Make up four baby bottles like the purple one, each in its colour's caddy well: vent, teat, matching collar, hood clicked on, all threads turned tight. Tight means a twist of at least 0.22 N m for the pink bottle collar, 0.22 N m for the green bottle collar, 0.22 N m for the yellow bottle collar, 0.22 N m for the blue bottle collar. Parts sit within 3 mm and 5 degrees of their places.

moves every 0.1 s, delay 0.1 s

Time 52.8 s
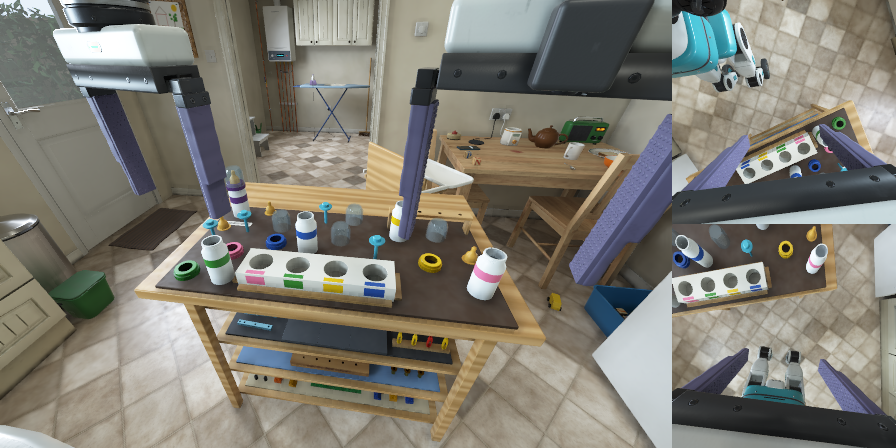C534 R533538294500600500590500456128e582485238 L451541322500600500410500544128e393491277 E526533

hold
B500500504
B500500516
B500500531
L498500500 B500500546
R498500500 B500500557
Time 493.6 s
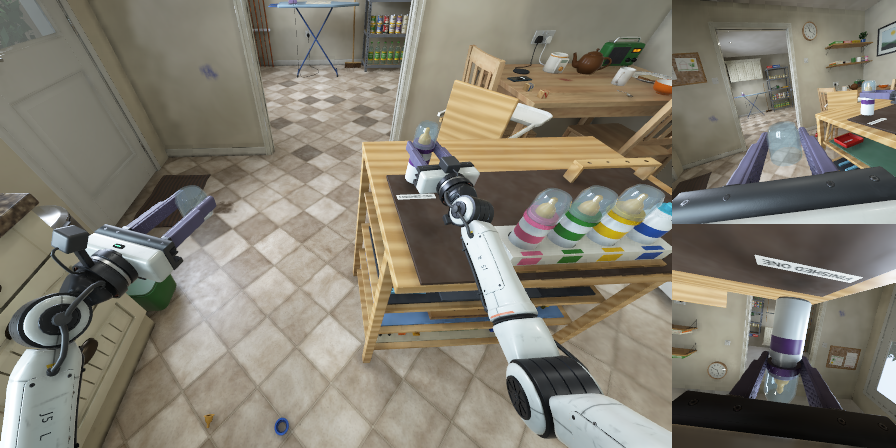C547 R557590409486500599401500486056e571600267 L433584348528508596596500471055e424613217 E500546

R500505505
hold
hold
hold
R500501500
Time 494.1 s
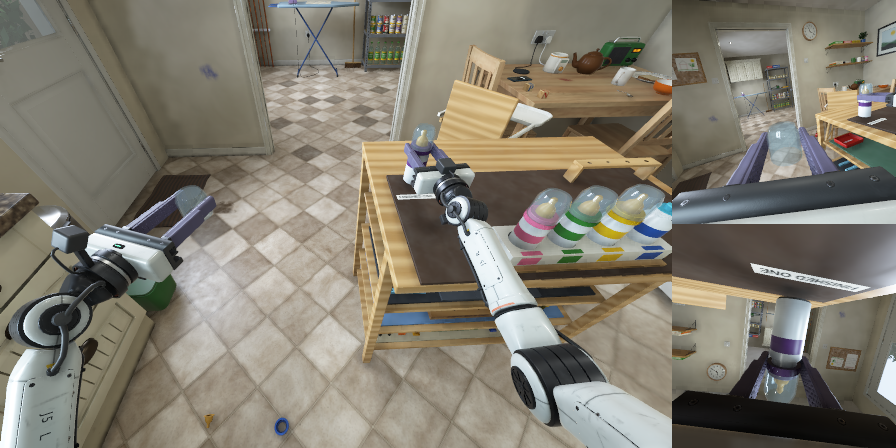C547 R557592411486500599401500486056e572598270 L433584348529508596596500471055e424613217 E500546

R500503500
R500504500
R500505500
R500505500
R500505500
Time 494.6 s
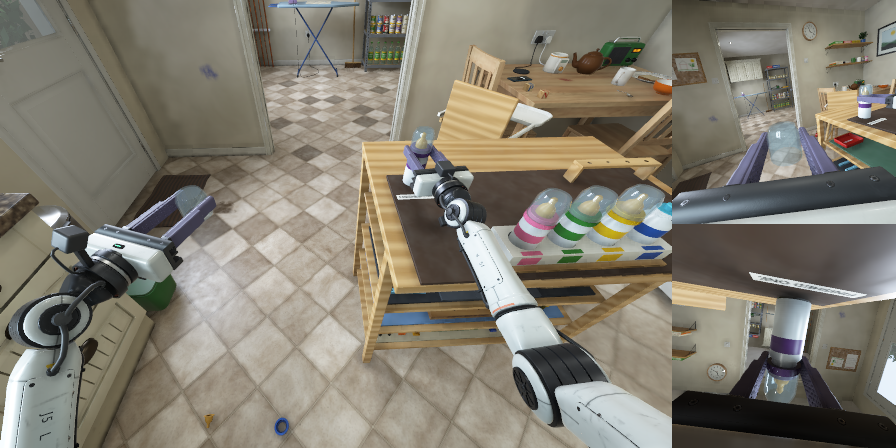C547 R557595411486500599401500486056e573597270 L433584348529508596596500471055e424613217 E500546

R500503500
hold
hold
hold
R500502500500500500510
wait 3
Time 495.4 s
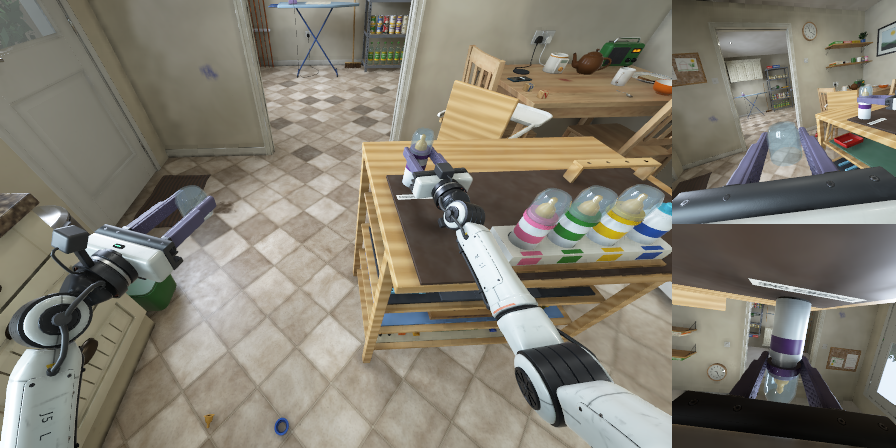C547 R557596411486500599401500486066e573597270 L433584348529508596596500471055e424613217 E500546

hold
hold
R500499499500500500514
R500499500
R499499499
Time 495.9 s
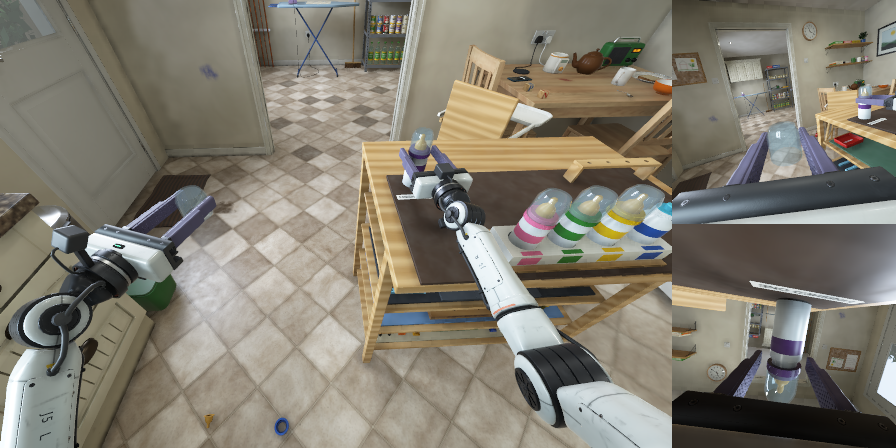C547 R557596411486500599401500486080e573597270 L433584348529508596596500471055e424613217 E500546

R500498494
R502499485
R504498472
R506497461e493523464
R507495458e494521461
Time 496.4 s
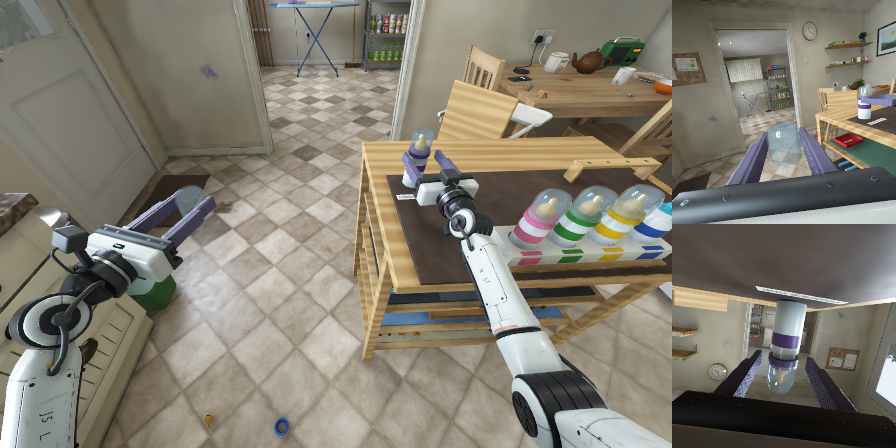C547 R558595402486500599401500486080e572602263 L433584348529508595596500471055e424613217 E500546

R507494459e496517463
R507491460
R506487461500500500500
R505483463
R505479464499500500500
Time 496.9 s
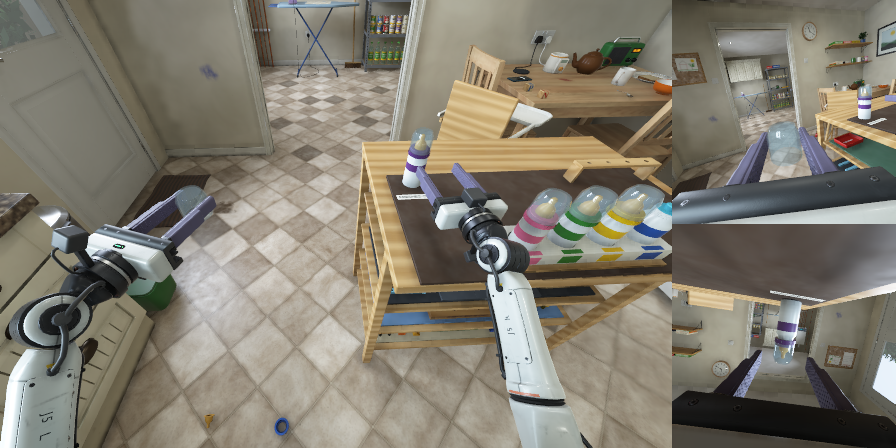C547 R562590380486501599401500486080e568612243 L433584348529508595596500471055e423613217 E500546

R505475464
R506472465499500500500
R506469466498500500500
R505467468498499500500
R504468472498499500500
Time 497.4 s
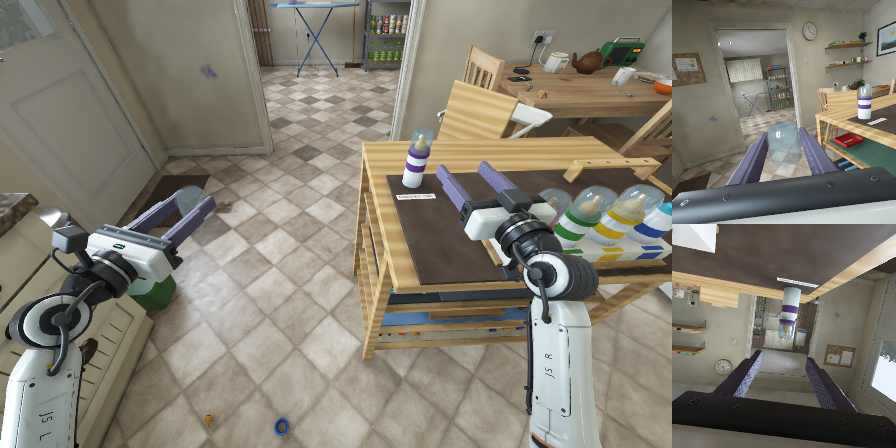C547 R565574359486504599401500486080e566614231 L433584348529508596596500471055e424613217 E500546

R503470477498500500500
R502475482e507499507
R502480487499500500500e509499507
R502486491e506498506
R501491495
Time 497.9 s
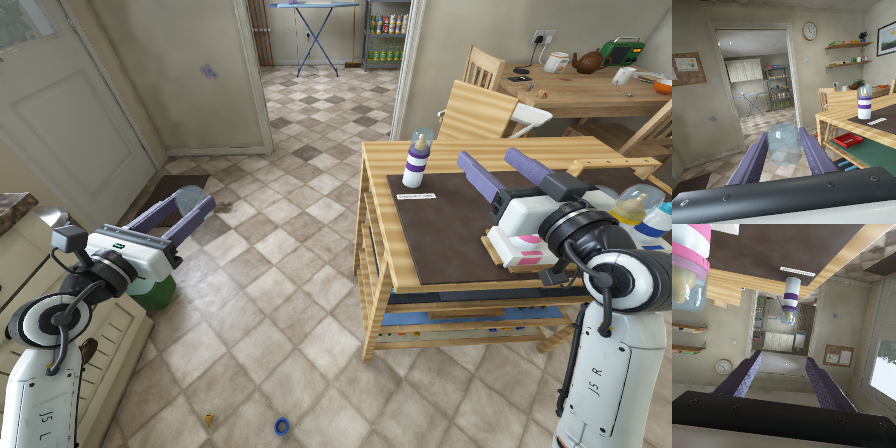C547 R567562350486507599401500486080e569613234 L433584348529508596596500471055e424613217 E500546

R500496498
hold
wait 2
B500500495
B500500485
B500500474
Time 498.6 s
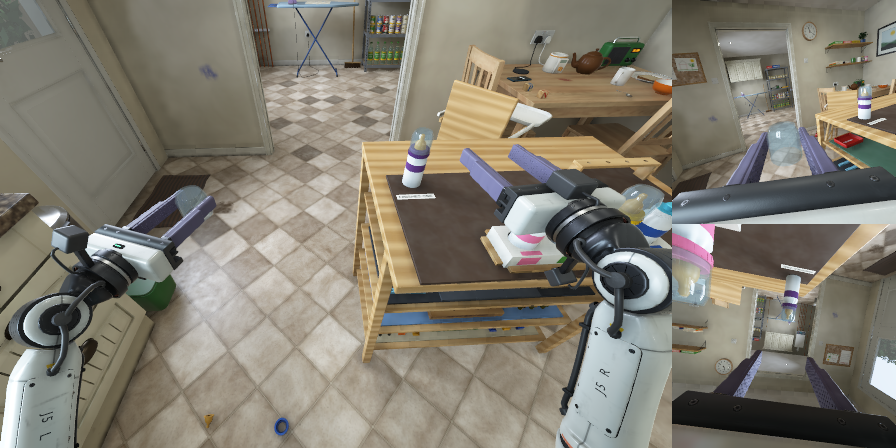C547 R567561349486507599401500486080e570613234 L433584348529508595596500471055e424613218 E500546

R501500500 L501500500 B500500463
B500500454
R501500499 L501500500 B500500445
B500500438
R501500500 L501500501 B500500432
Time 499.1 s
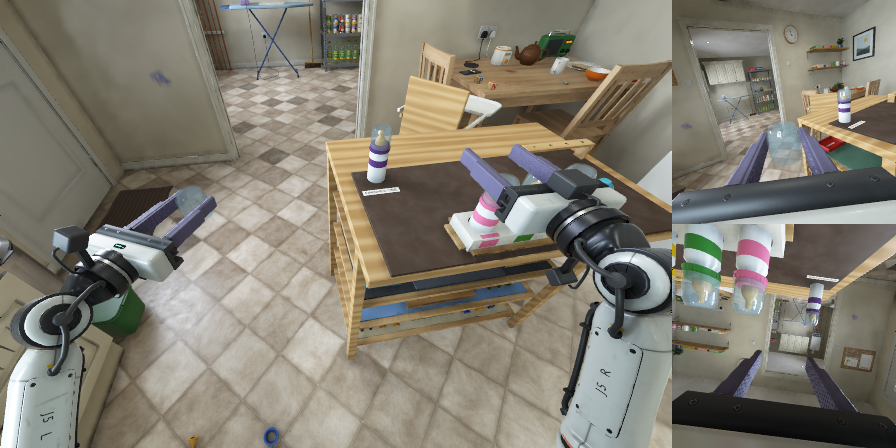C547 R567561349486507599401500486080e570613234 L433584348529508595596500471055e424613217 E500546

B500500427
B500500423
B500500421
B500500421
B500500422
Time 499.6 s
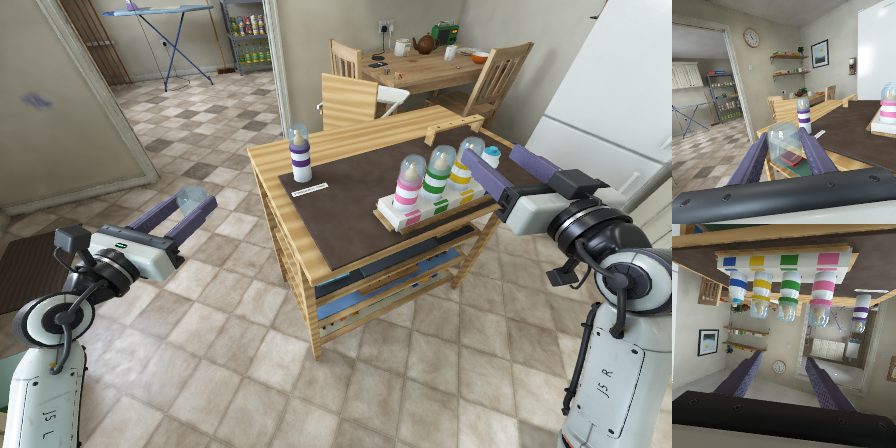C547 R567561349486507599401500486080e570613232 L433584348528508596596500471055e424613220 E500546

B500500425
B500500429
B500500434
B500500441
B500500449
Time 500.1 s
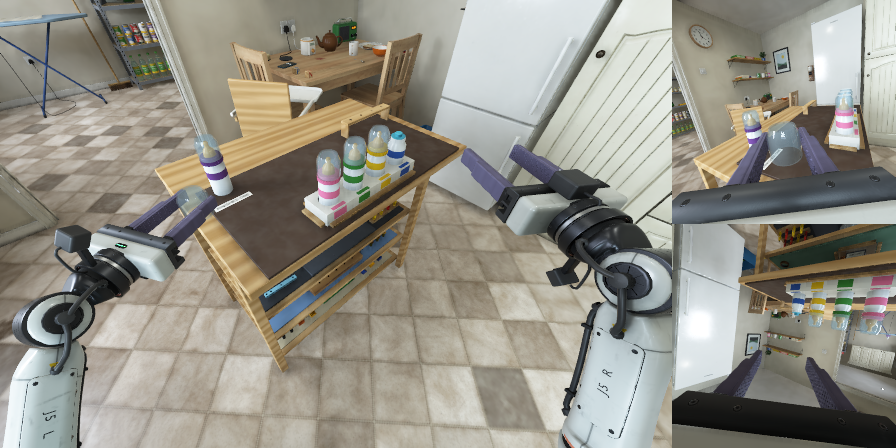C547 R567561349486507599401500486080e570613234 L433584348528508596596500471055e424613218 E500546

L499500499 B500500458
R499500500 B500500468
B500500478
B500500489
R499500501 L499500499
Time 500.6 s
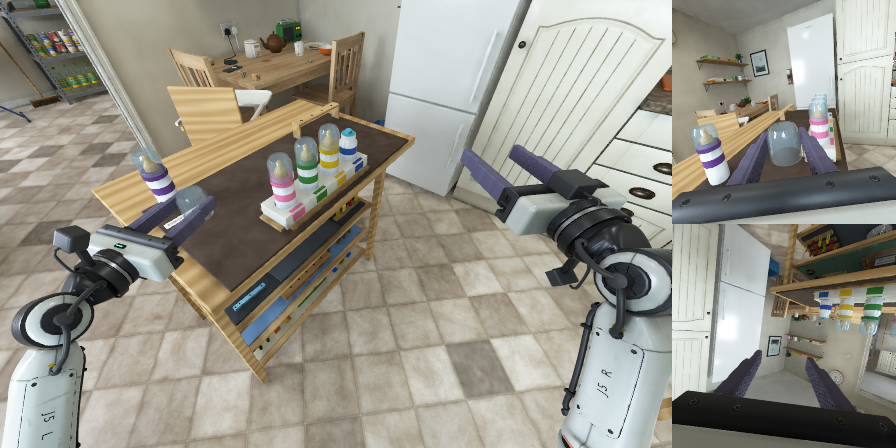C547 R567561349486507599401500486080e570613234 L433584348528508596596500471055e424613217 E500546

hold
L499500500
hold
hold
L500501500
L500505499
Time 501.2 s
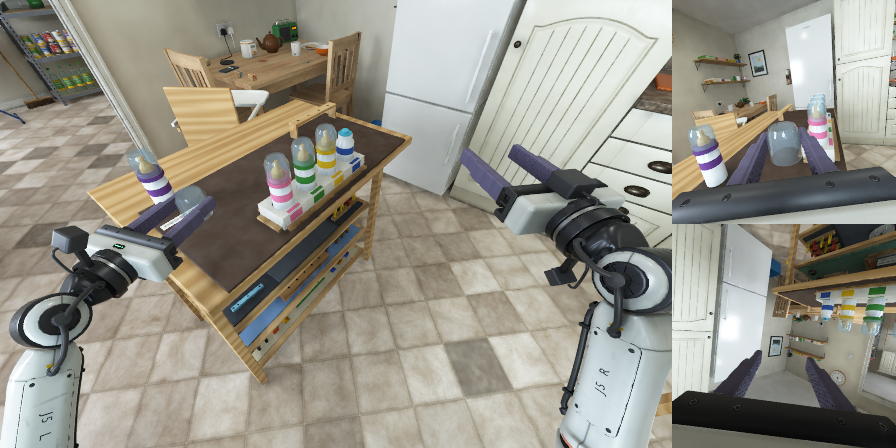C547 R567561349486507599401500486080e569613234 L433584348529508596596500471055e424613217 E500546

L500511498
L499521496
L499530495
L499534495
L499534495
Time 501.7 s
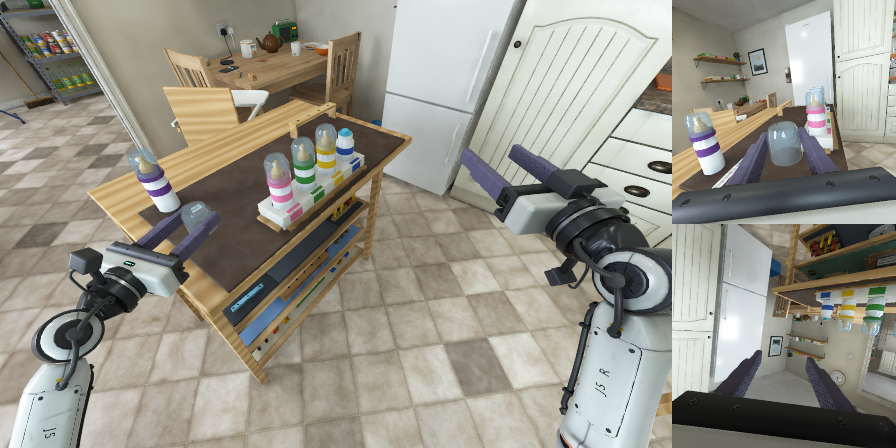C547 R567561349486507599401500486080e569613234 L432596346529508596596500471055e422612210 E500546

L499531497
L500526499
L500521500
L500516500499500500500
L499511500
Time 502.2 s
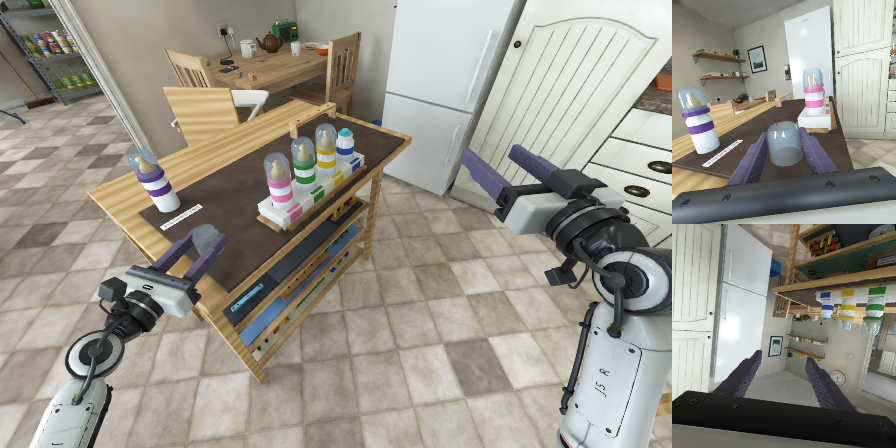C547 R567561349486507599401500486080e569613234 L432609345528508596596500471055e419610206 E500546

L500507500
hold
hold
hold
L500501500
L500503500
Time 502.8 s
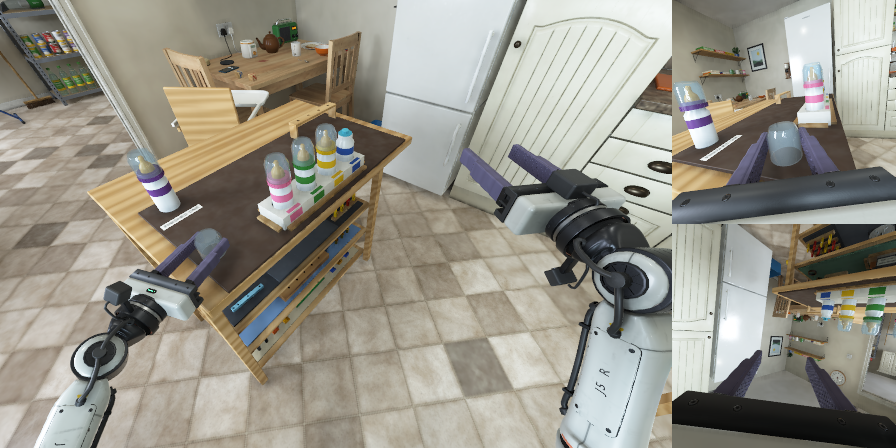C547 R567561349486507599401500486080e569613234 L432611345528509595596500471055e418610206 E500546

L500504500
L500504500
L500504500
L500504500
L499504500
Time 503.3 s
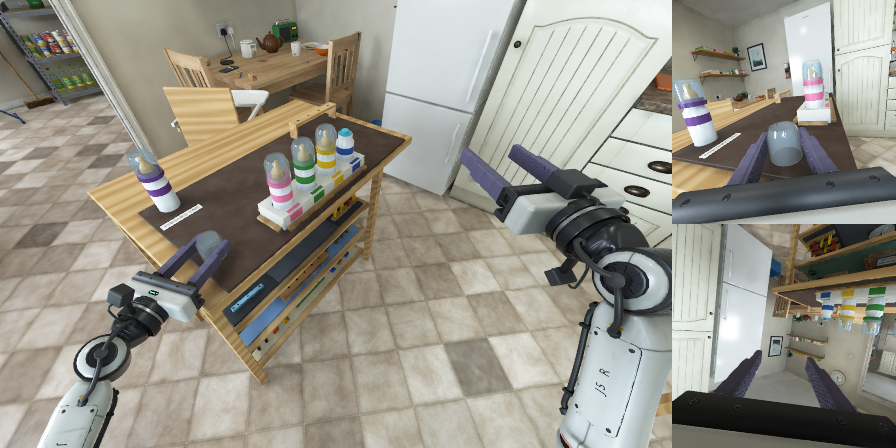C547 R567561349486507599401500486080e569613234 L432613345528509595596500471055e418610206 E500546

hold
hold
hold
L500502500500500500511
L500501500500500500525
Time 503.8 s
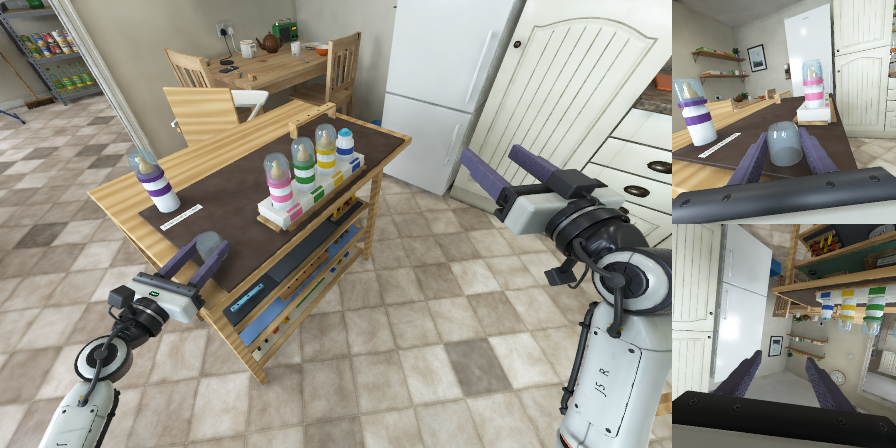C547 R567561349486507599401500486080e569613234 L432613345529508595596500471055e418610206 E500546

L500500500
hold
hold
hold
hold
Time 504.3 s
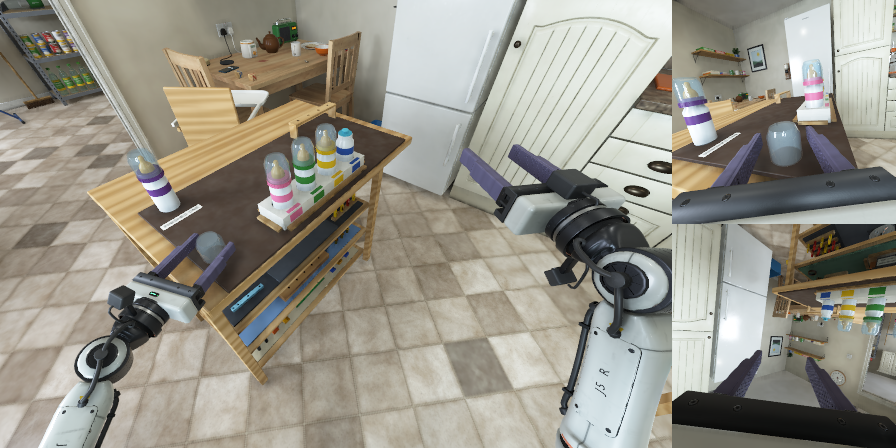C547 R567561349486507599401500486080e569613234 L432613345529508595596500471080e418610206 E500546

L499499499
L499495496
L498491492
L496485487
L495480484
L496477485
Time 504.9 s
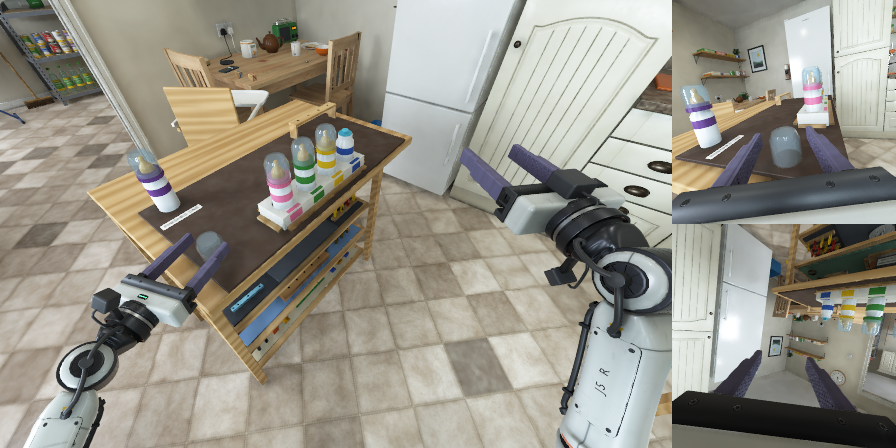C547 R567561349486507599401500486080e569613234 L431608341529508595596500471080e417608202 E500546

L497475489
L497476491500500500500
L498480492
L499486495
L499491497
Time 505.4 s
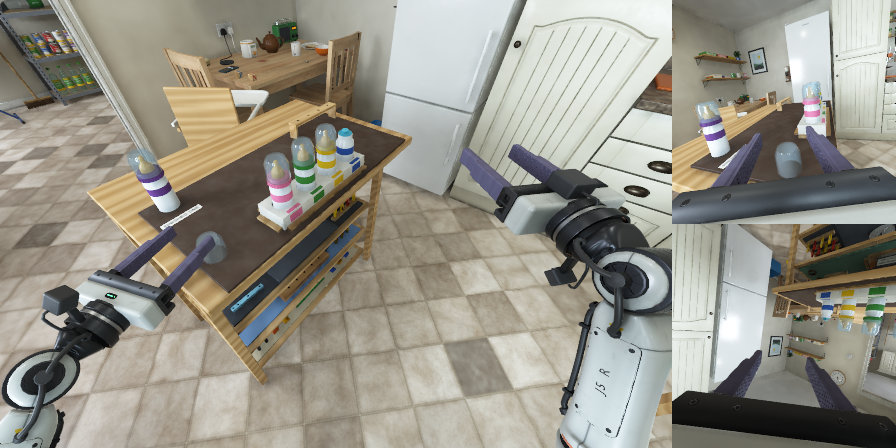C547 R567561349486507599401500486080e569613234 L429596335529508595596500471080e417607197 E500546

hold
hold
hold
B500500505
B500500519
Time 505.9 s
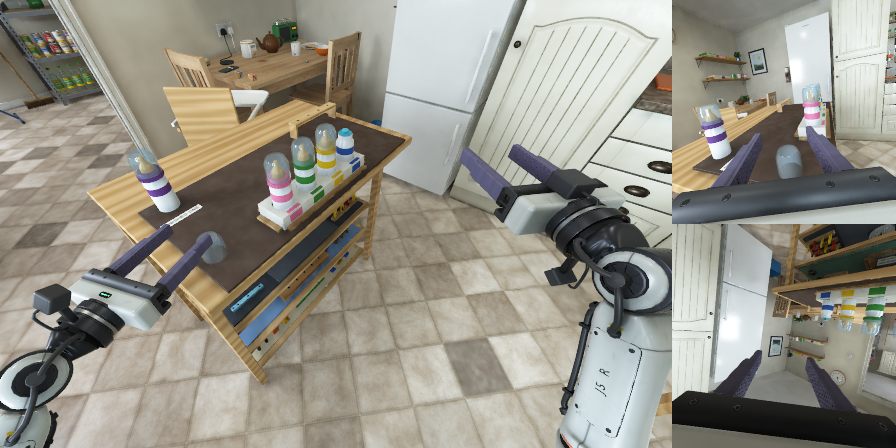C547 R567561349486507599401500486080e569613234 L429595334529508595596500471080e417607197 E500546

R499500500 L499500500 B500500537
B500500551
R499500501 L498500499 B500500556
R499500501 B500500553
B500500543
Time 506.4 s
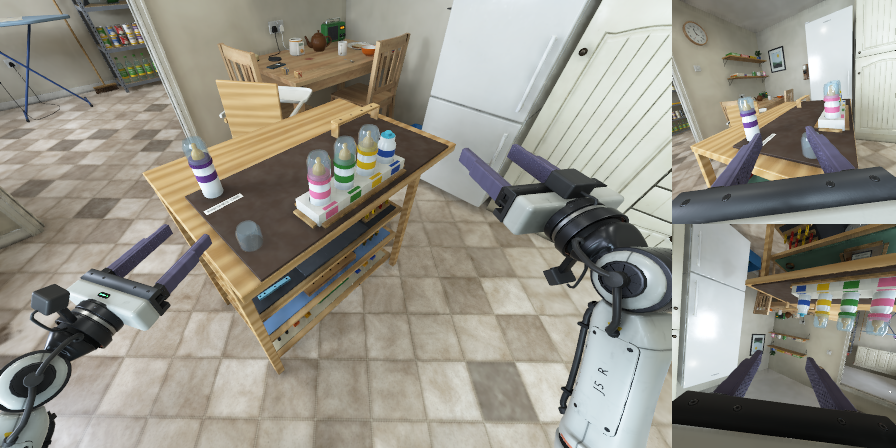C547 R567561349486507599401500486080e570613233 L428595334529508595596500471080e416606199 E500546

R500500499 L501500501 B500500526
R501500499
R502500499 L502500501
hold
hold
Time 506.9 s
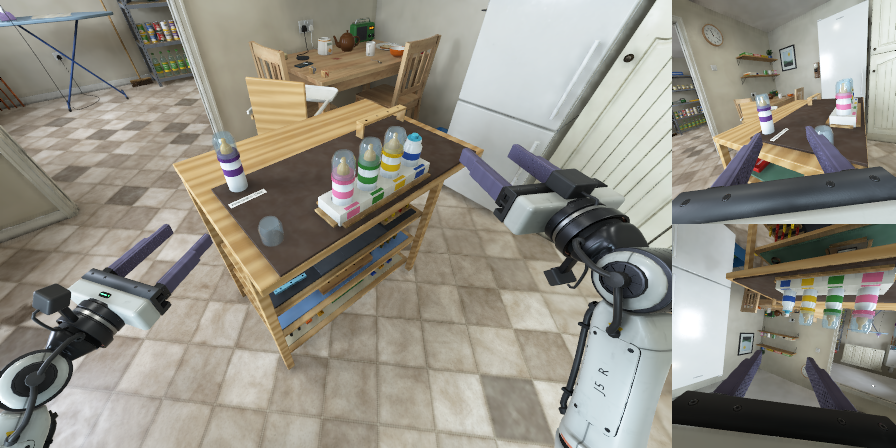C547 R567561349486507599401500486080e569613235 L429595334529508595596500471080e416607197 E500546

hold
R502508499499500500497 L499507498498500501500
R504518498497501500492 L498517496496499501500
R507534495494501500500 L495532491492498502500
R510548492491502501487 L493545487488498504500
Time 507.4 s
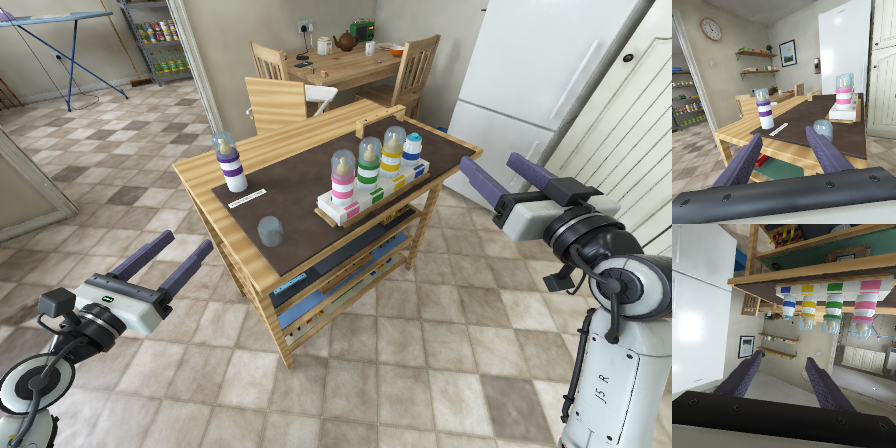C547 R568569348487512598401499487072e569614229 L428603332527515595596500473080e418606195 E500546

R512555490490502501500 L492550484486498504500
R511556489490502500495 L491551482486498504500
R512555488489502500500 L491551481486497504500
R512554487489503500496 L491550480486497503500
R511554485490503500500 L491550478486497503500
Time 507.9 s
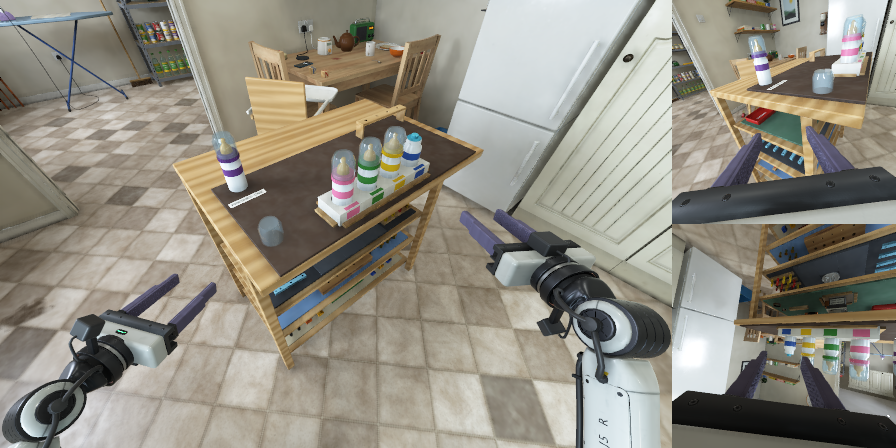C547 R575598342491530595400496492058e568614213 L423630323521540589597500477080e422604189 E500546

R511554483490502499496 L491549476487497503500
R512553482489502499500 L491549475487497502500
R512552482489503499500 L491548474486497502500
R511551481490503499500 L491547474486497502500
R511551479490502498496 L491547473487497502500
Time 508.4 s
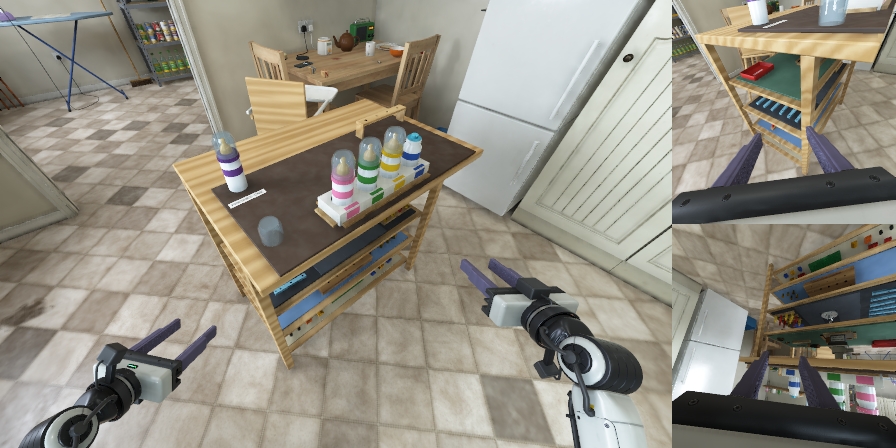C547 R580624333495546589400496497054e567612203 L419654311515560579598500482080e425603185 E500546

R512550477490502498500 L491547471487496501500
R512549476490502498500 L491546470487495501500
R511549476490502497500 L491545470487495501500
R511548475489502497500 L491544470487495501500
R509547473489501498500 L491544469487495501500
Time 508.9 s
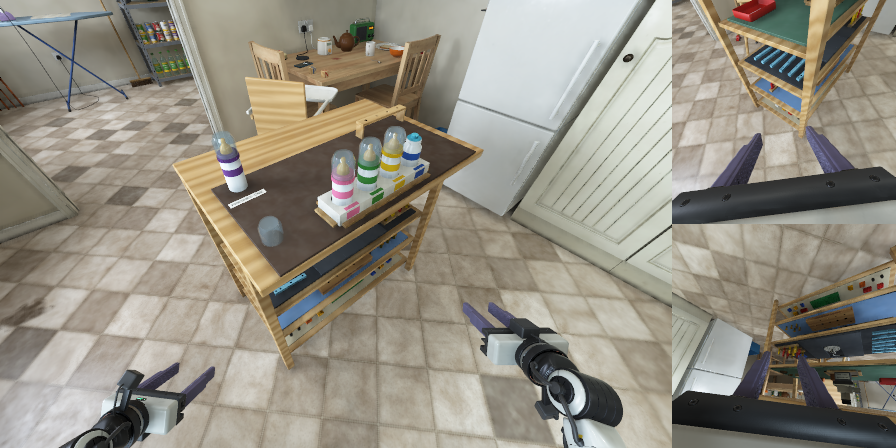C547 R587654319501563577400501501050e566609194 L413682293507579561600498491080e430604184 E500546

R508548470489501498500 L492543467487495501500
R506548469489501499500 L493542466487496501500
R504547468488500500500 L494541465487497501500
R503546466488500500500 L495540464487497502500
R502545464488500500500 L496538463487498502500
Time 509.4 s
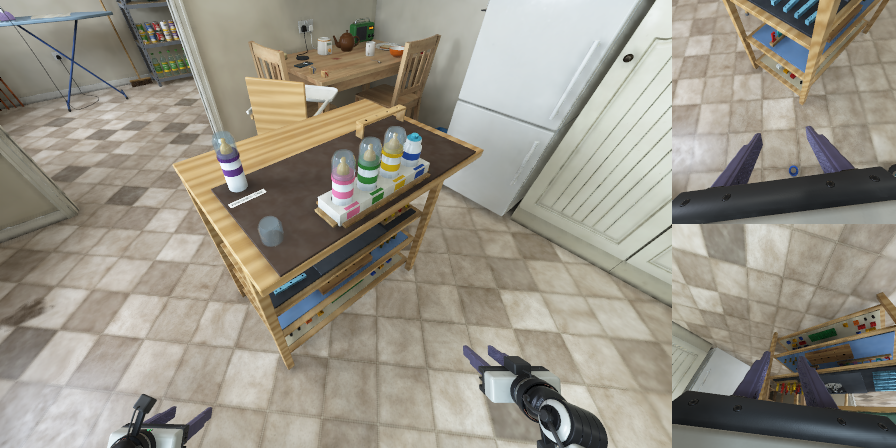C547 R590680302502578562400502501050e567607190 L409705275501591541600499498080e433605187 E500546

R501544462488500501500 L498537462486499501500
R500543461488500501500 L499536460486499501500
R500541460488500501500 L501535458486500501500
R500540459487500501500 L503534458486500501500
R500539458487500501500 L502529462487500500500
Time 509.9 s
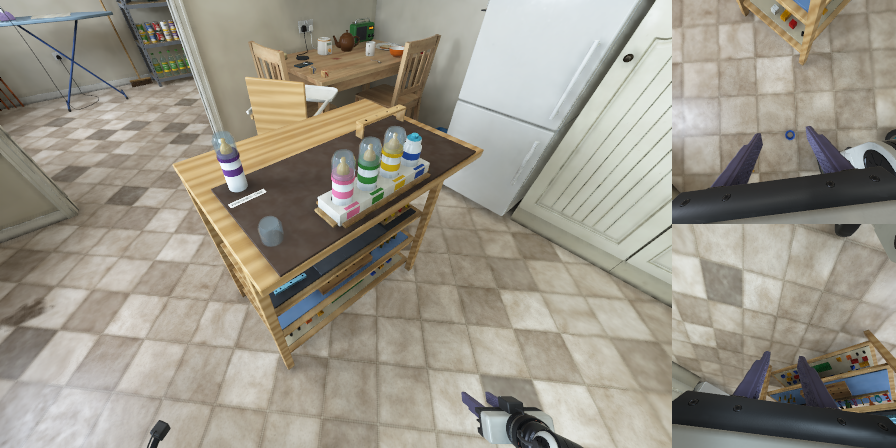C547 R590703280501590543400500501050e568607189 L409725253499599517600501499080e434608191 E500546

R500537458488500500500 L503523467489500499500
R500535458489500500500 L502518474491500500500
R500534457489500500500 L503514479493500500500e495502506
R500533456489500500500 L502509486495500500500e493501503
R499531454489500500500 L501505491497500500500e495500502
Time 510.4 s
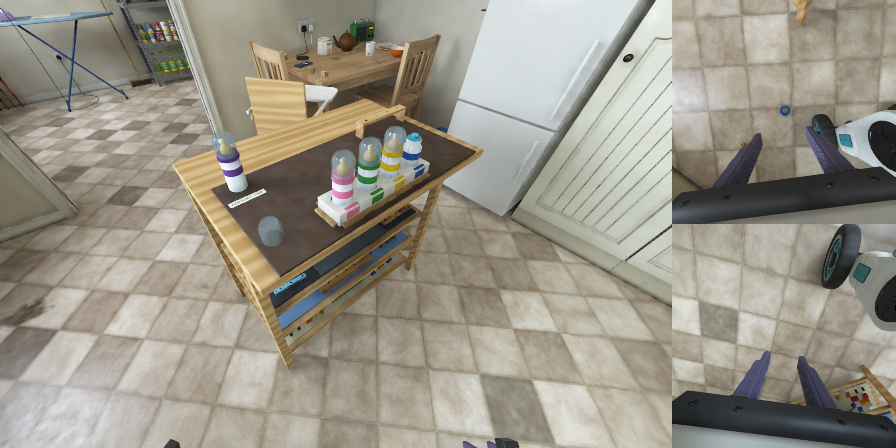C547 R590721259500597525400500501050e568607189 L410734240500600502600500499080e432609195 E500546

R498530452489500500500
R498528453490500500500 L500500499
R497524457491500500500
R497520463492500500500
R497515470493500500500
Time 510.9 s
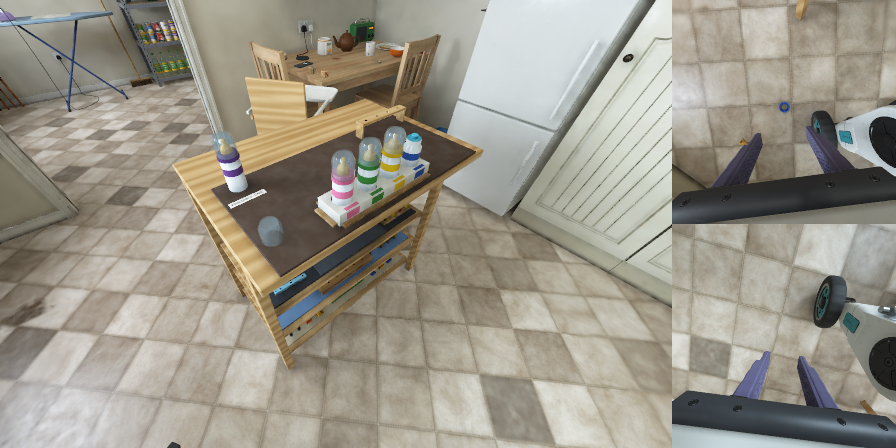C547 R588737233500600506400500501050e569608191 L411735238500600500600500499080e431609195 E500546

R499511477495500500500
R499508484497500500500
R499505490498500500500
hold
R500500499
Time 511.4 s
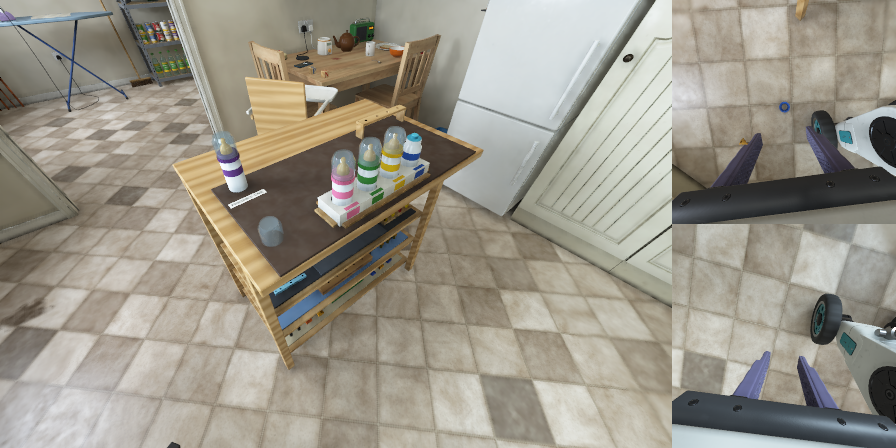C547 R588741225500600500400500501050e569608193 L411735238500600500600500499080e431609195 E500546

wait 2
R500501500 L500501500
R500503500e498504500 L500503500e500504500
R500507501e498508500 L500507500e500508500
R500510500e499511499 L500510500e500511500
R500514500e500514499 L500514500e500514500
R500517500e500518499 L500517500e500518500
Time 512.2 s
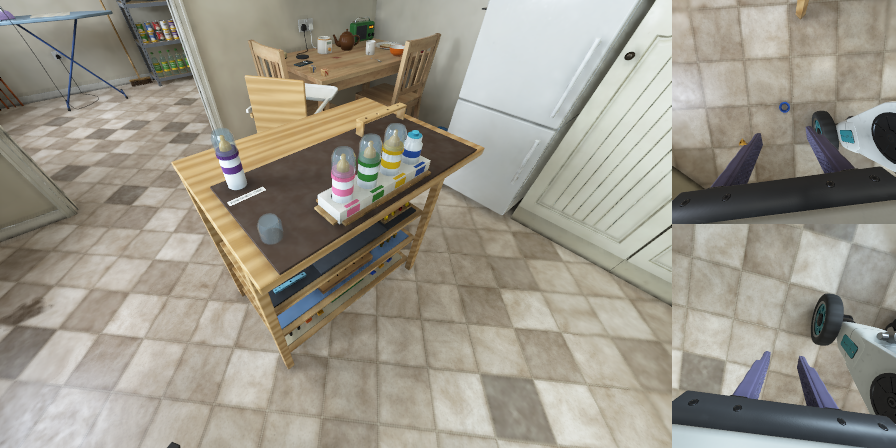C547 R588741225500600500400500501050e569609193 L410735238500600500600500499080e431610195 E500546

R500520500e500520501 L500520500e499520500
R500523500e501521503 L500523500e499521503
R500525500e501522505 L500525500e499522505
R500523500e501522504 L500523500e500521503
R500520500e500520501 L500520500e500520501
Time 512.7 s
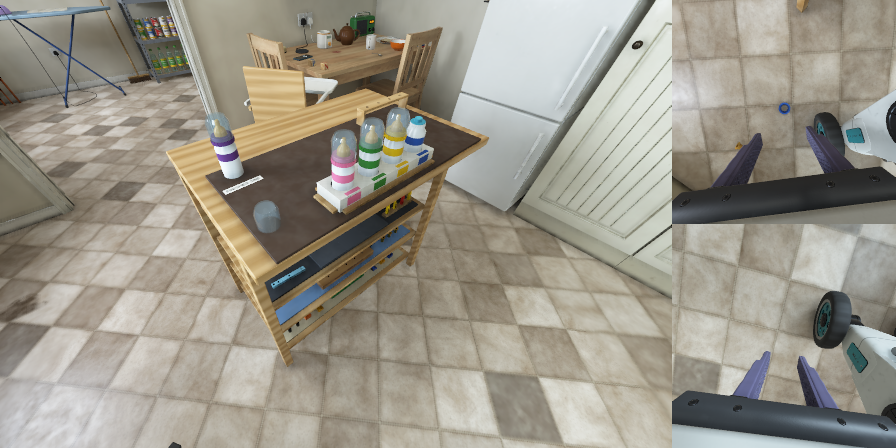C547 R588742225500600500400500501050e569609194 L411736238500600500600500499080e431609196 E500546

R500519500e500520500 L500519500e500520500
R500520500e500520500 L500519500e500520500
R500520500e500520500 L500520500e500520500
R500519500e500520499 L500519500e500520500
R500520500e500520500 L500520500e500520501
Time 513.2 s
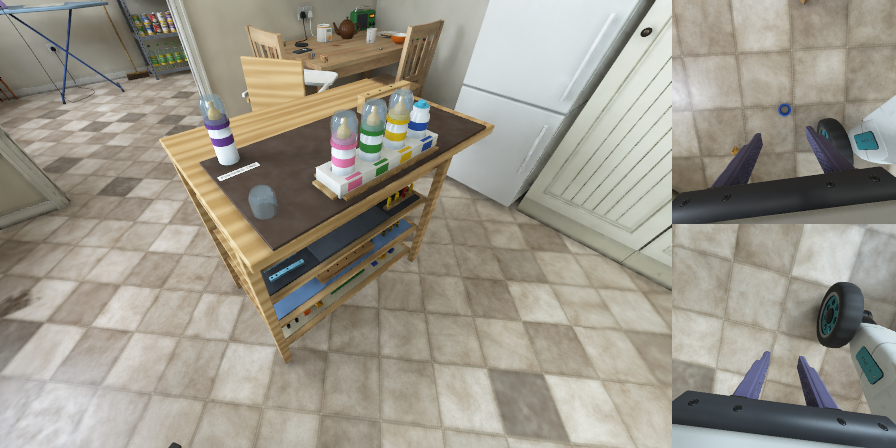C547 R588743225500600500400500501050e569609195 L410736238500600500600500499080e431610197 E500546

R500520499e500520500 L500520500e500520500
R500519500e500520499 L501519500e500520500
R500518500e500519499 L500518500e500520499
R500519500e500519499 L500519500e500520500
R500519500e500520499 L500519500e500520500
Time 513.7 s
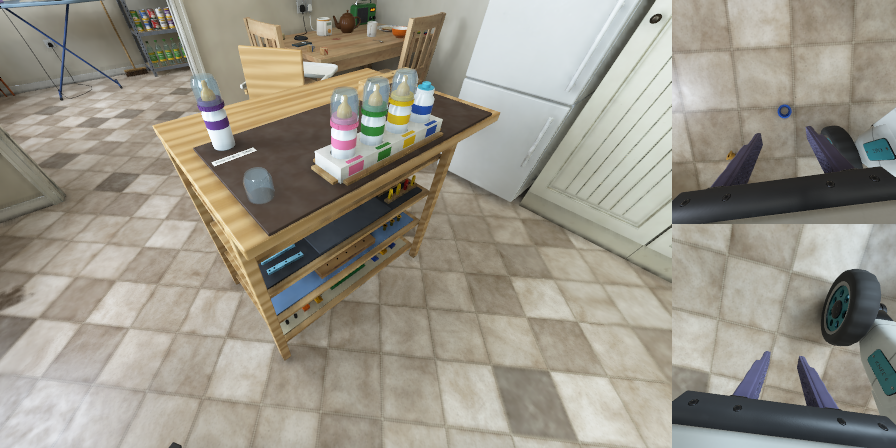C547 R588743225500600500400500501050e569609195 L411736238500600500600500499080e431609196 E500546

R500521500e500521501 L500521500e499521501
R500521499e500521501 L500521500e499521501
R500520500e500520500 L500520500e500520500
R500519500e500520499 L500519500e500520500
R500519500e500520499 L500519500e500520500
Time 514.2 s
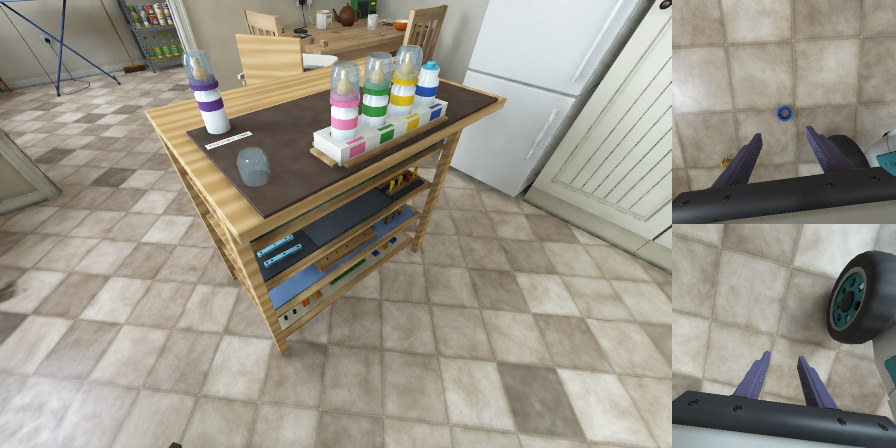C547 R588743225500600500400500501050e569610195 L411736238500600500600500499080e431611196 E500546

R500519500e500520499 L500519500e500520500
R500521500e500520501 L500521500e500520501
R500521500e500520501 L500520500e500520501
R500519500e500520499 L500519500e500520500
R501519501e500520499 L500520500e500520500
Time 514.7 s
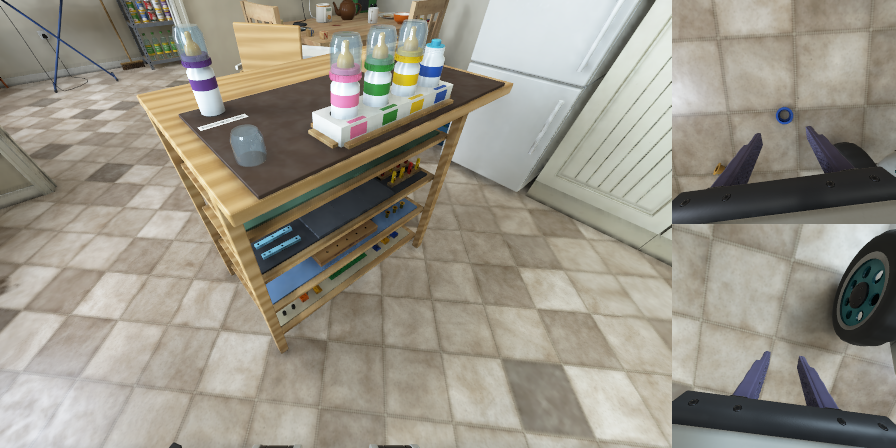C547 R588743225500600500400500501050e569610195 L410736238500600500600500499080e431611196 E500546

R500521500e500521500 L500521500e500521501
R500521500e500521500 L500520500e500521500
R500520500e500520499 L500520500e500520500
R500519500e500520499 L501519500e500520500
R500520500e500520500 L500520500e500520501
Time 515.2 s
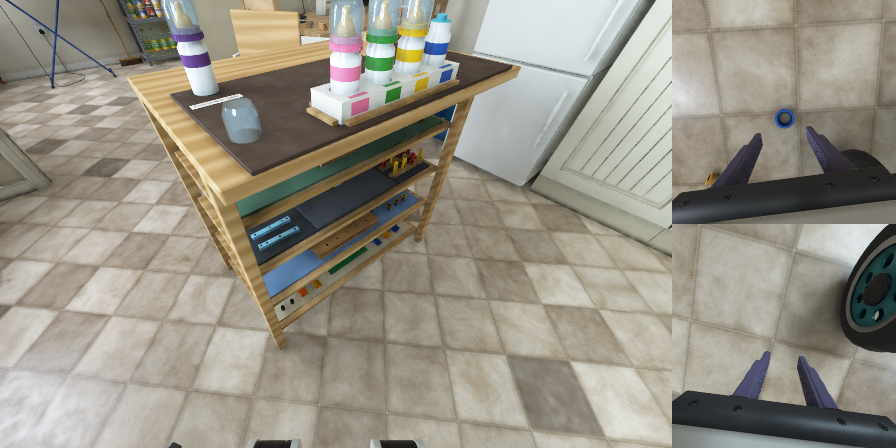C547 R588743225500600500400500501050e569609195 L410736238500600500600500499080e431609196 E500546

R500520500e500520500 L500520500e500520501
R500519500e500520499 L500519500e500520500
R500519500e500520499 L500519500e500520500
R500520500e500520500 L500520499e499520500
R500520500e500520499 L500519500e499520500
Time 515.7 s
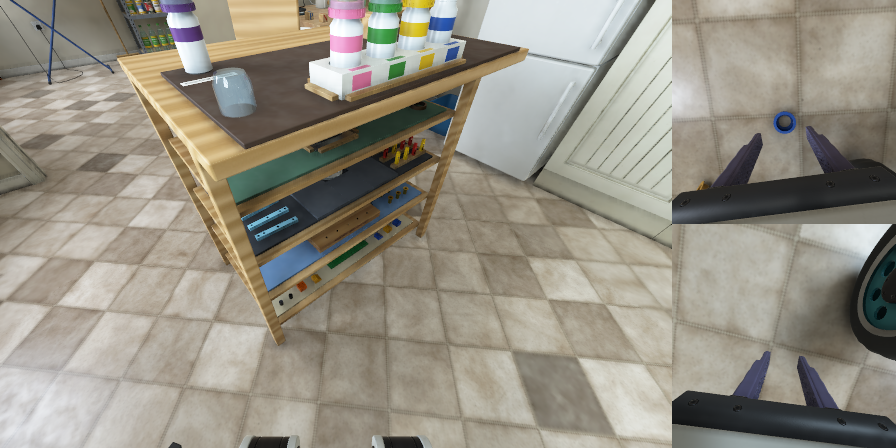C547 R588743225500600500400500501050e569609195 L411736238500600500600500499080e431609196 E500546

R500517500e499519497 L500517500e500520498
R500514499e499518493 L500514500e501519496
R500511499e499514495 L500511500e501515497
R500507501e499509499 L500507500e500509499
R500503501e500504501 L500504500e500504501
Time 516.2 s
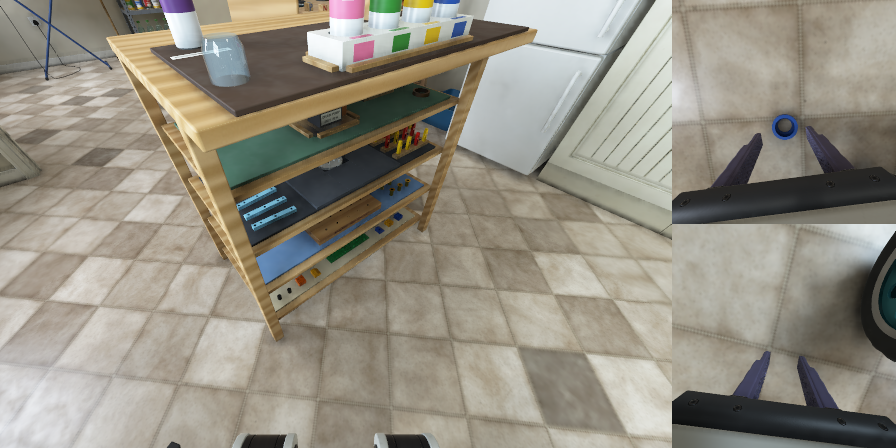C547 R588741225500600500400500501050e569608193 L411734238500600500600500499080e431609195 E500546

hold
hold
L501510501499500500496
R500501500 L502519502
L501523502
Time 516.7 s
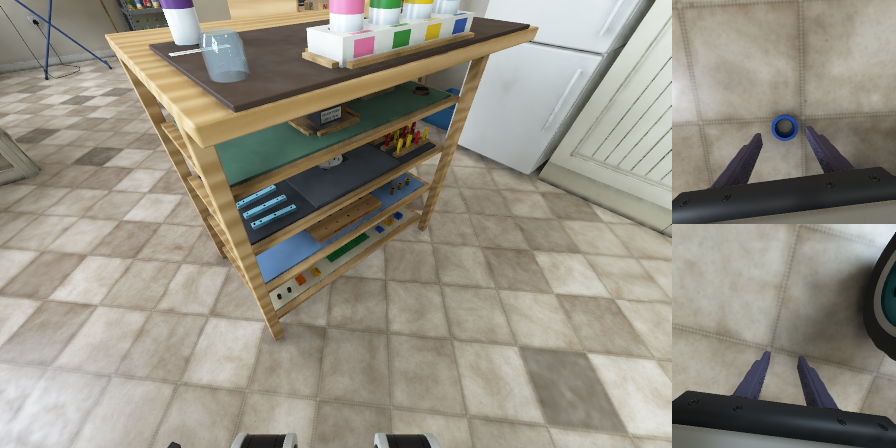C547 R588741225500600500400500501050e569608193 L411736238500600500600500499080e431610197 E500546

L500523500
L500519500
L500512500
L499506500500500500463e493501508
L499503500e493500504
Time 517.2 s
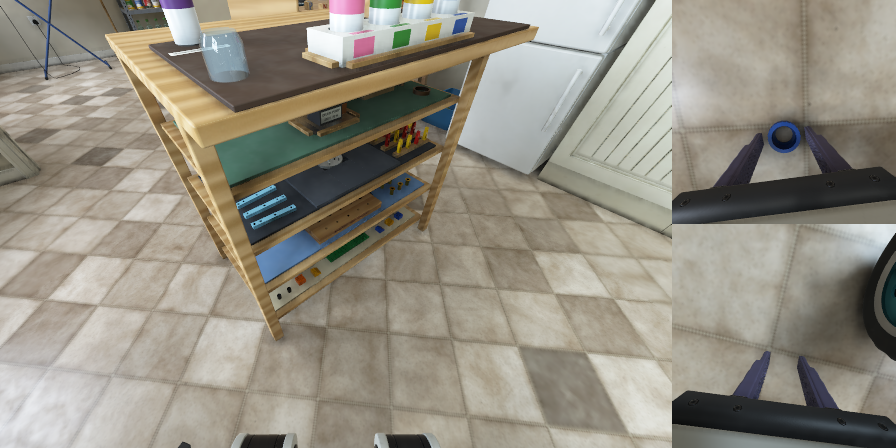C547 R588741225500600500400500501050e569608193 L411747239500600499600500499076e429613209 E500546

hold
hold
L501497499
L501492499
L500484500
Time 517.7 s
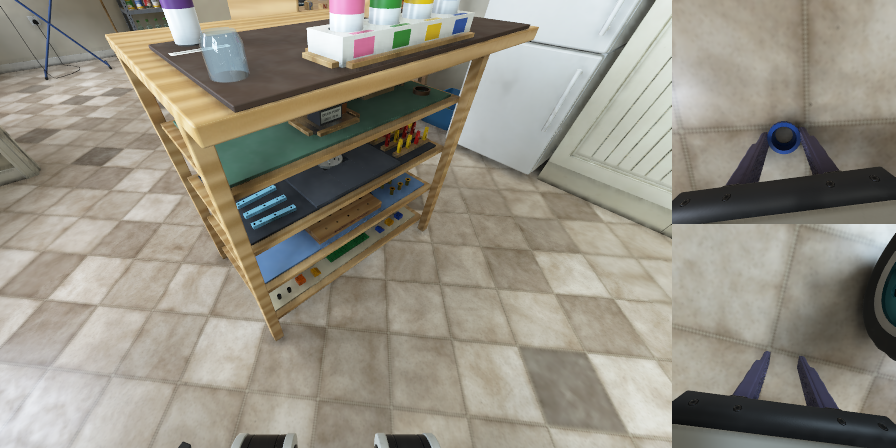C547 R588741225500600500400500501050e569608193 L411747239500600499600500499056e427612209 E500546

L500477500
L500476500
L500480500
L500486500
L501491500
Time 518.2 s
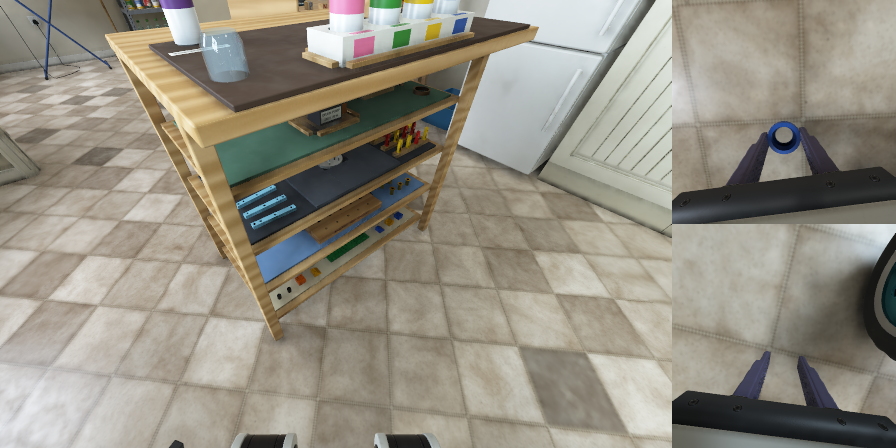C547 R588741225500600500400500501050e569608193 L411736239500600499600500499056e428609196 E500546

hold
hold
hold
B500500501
B500500504
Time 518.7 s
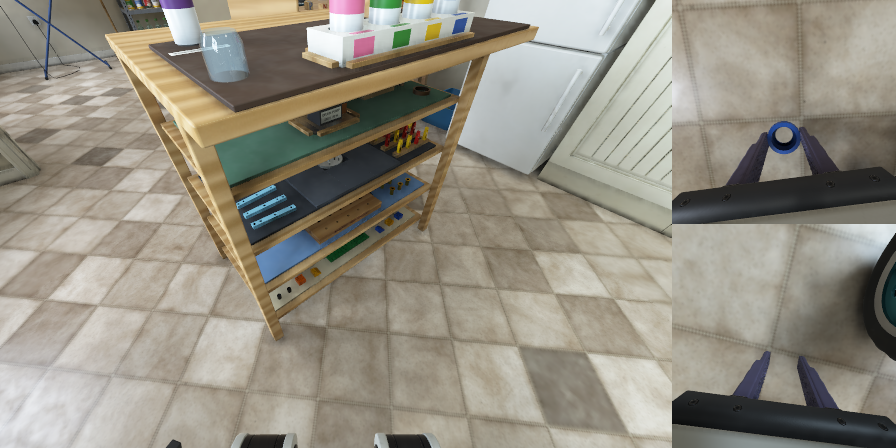C547 R588741225500600500400500501050e569608193 L411734239500600499600500499056e428608194 E500546

B500500508
B500500513
B500500518
B500500523
B500500527
